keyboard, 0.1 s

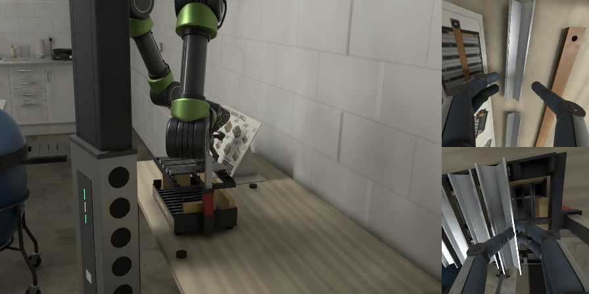R -62 521 1623, -1 99 11, 28 11 -95, 0, tips 0 -7 145, 12 6 147, -12 7 146. L -59 664 2102, 3 100 1, -95 3 -32, 54, tips 0 36 145, 12 -35 146, -12 -35 147. Base. Camera 728, 1 26 96, 100 -2 0

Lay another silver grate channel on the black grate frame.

R> f4
